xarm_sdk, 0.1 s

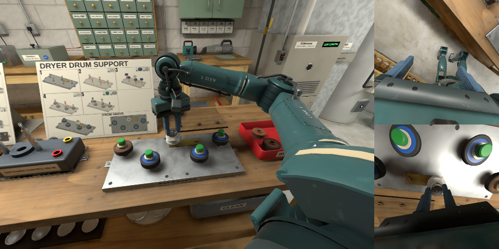R 457 -257 80, -1 1 -100, 14 99 1, 28. L 309 271 302, 0 1 -100, 0 -100 -1, 110. Base. Head -37 34. Camera 100 -53 382, 66 -49 -56, -60 -80 0
right.set_servo_cartesian([456.6, -256.6, 80.4, 179.7, -0.9, 172.2])
right.set_gripper_position(214)
left.set_servo_cartesian([309.5, 271.2, 302.3, -179.6, 0.2, 0.0])
left.set_gripper_position(850)
base.move(0.0, 0.0, 0.0)
head.move(-36.6, 34.4)

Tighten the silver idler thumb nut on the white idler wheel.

right.set_servo_cartesian([457.1, -258.0, 80.3, 179.9, -0.9, 171.3])
right.set_gripper_position(0)
left.set_servo_cartesian([309.5, 271.0, 302.3, -179.6, 0.2, 0.0])
base.move(-0.1, -0.1, 0.0)
head.move(-36.5, 34.4)
